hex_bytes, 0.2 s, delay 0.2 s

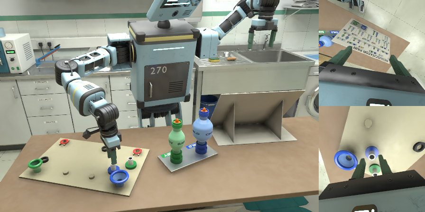R -204 621 791, 0 100 0, -49 0 87, 39. L 488 238 1160, 0 100 0, 95 0 30, 110. Base. Camera 700, 0 43 90, 100 1 0

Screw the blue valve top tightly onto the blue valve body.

80280189F800800800A64800800800800800800000800800800
